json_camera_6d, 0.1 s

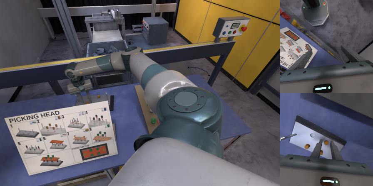R -354 65 871, 0 71 70, -91 30 -30, 35. L -465 259 235, 0 71 70, -46 62 -63, 128. Base. Head -62 45. Camera 717, 0 -71 -70
{"right": {"position": [-0.354, 0.065, 0.871], "rotation": [0.422, 0.638, -0.644, -0.906, 0.295, -0.302], "gripper": 0.035}, "left": {"position": [-0.465, 0.259, 0.235], "rotation": [0.886, 0.327, -0.328, -0.463, 0.622, -0.631], "gripper": 0.128}, "base": [0.000, 0.000, 0.000], "head": [-1.089, 0.778]}

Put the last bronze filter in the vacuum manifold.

{"right": {"position": [-0.353, 0.056, 0.863], "rotation": [0.422, 0.638, -0.644, -0.907, 0.294, -0.302], "gripper": 0.035}, "left": {"position": [-0.465, 0.258, 0.235], "rotation": [0.886, 0.328, -0.327, -0.464, 0.622, -0.631], "gripper": 0.128}, "base": [0.000, 0.000, 0.000], "head": [-1.088, 0.779]}
